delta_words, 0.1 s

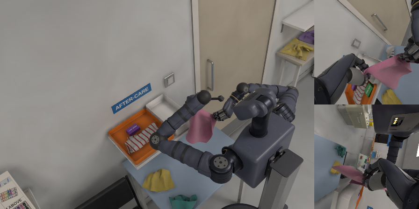R 186 1311 1139, -81 58 8, -10 1 -99, 1, tips 17 40 123, 21 57 125, 4 56 124, -12 52 122, -27 55 110. L 58 1207 1113, -23 97 -3, 12 -1 -99, 0, tips 15 -43 123, 21 -57 125, 4 -58 124, -12 -53 121, -28 -55 109. Base. Camera 1763, -9 71 70, 99 13 0

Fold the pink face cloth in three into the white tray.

R left 6 up 5 tipaway 1 tipleft 5 close 1t499507498i499494498m499500500r500500500l500501500 L right 8 up 24 away 9 cw 4 tipleft 7 open 1t501495498i500504499m500501500l500499500 B500500500
